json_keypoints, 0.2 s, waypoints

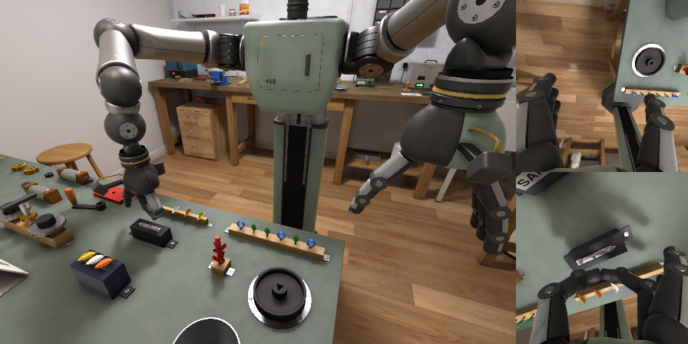R 569 -223 63, 1 0 -100, -36 -93 -1, 0, tips 0 -10 129, 23 91 138, 0 4 130, -23 91 138. L 602 315 243, 0 0 -100, 0 -100 0, 126, tips 0 76 145, 23 -74 147, 0 -74 147, -23 -74 147. Base. Camera 912 215 454, -81 -33 -49, -37 93 -2
{"right": {"points": [567.7, -223.8, 182.9, 572.2, -214.0, 62.9, 564.9, -232.7, 62.8], "thumb": [0.0, -9.9, 128.7], "index": [23.0, 91.0, 138.2], "middle": [0.0, 4.4, 130.4], "ring": [-23.0, 90.6, 138.1]}, "left": {"points": [602.4, 315.5, 363.3, 602.0, 242.3, 243.4, 602.0, 388.4, 243.3], "thumb": [0.0, 75.7, 144.9], "index": [23.0, -74.1, 146.5], "middle": [0.0, -74.1, 146.5], "ring": [-23.0, -74.1, 146.5]}, "base": [0.0, 0.0, 0.000]}

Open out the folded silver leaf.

{"right": {"points": [563.4, -225.1, 183.1, 569.2, -216.1, 63.2, 559.2, -233.4, 63.1], "thumb": [0.0, -8.5, 127.8], "index": [23.0, 90.8, 138.3], "middle": [0.0, 0.6, 128.3], "ring": [-23.0, 91.1, 137.8]}, "left": {"points": [602.4, 315.6, 363.2, 602.2, 242.5, 243.3, 602.2, 388.6, 243.2]}}
